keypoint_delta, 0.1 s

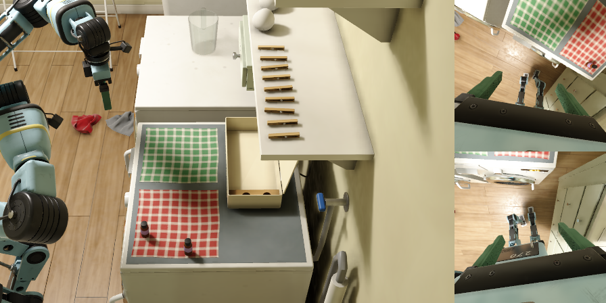R -467 1031 931, 0 100 0, 29 0 -96, 110. L -340 1065 1234, 0 100 0, 29 0 -96, 110. Base. Camera 1359, 1 73 69, 100 -2 0

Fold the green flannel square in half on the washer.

R501500499499500500499500500 L500500499 B550524465
